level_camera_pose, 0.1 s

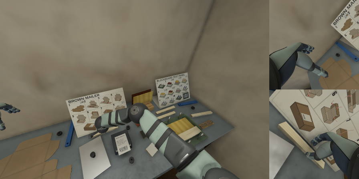R -235 676 374, 1 100 0, -39 1 92, 34, tips 12 16 105, 20 63 106, 6 62 106, -8 34 55. L -572 358 248, 0 100 0, 38 0 -93, 81, tips 13 10 103, 18 -89 104, 3 -89 105, -11 -90 102. Base. Head -22 37. Camera 716, 0 60 80, 100 0 0
R441669343501600500461501592034t500500500i500500500m500500500r500500500 L357589312500600500538500407081t500500500i500500500m500500500r500500500 B500500500 E500500

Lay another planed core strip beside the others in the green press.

R441674343500600500461500592034m500499500 L357590312500600500538500407081
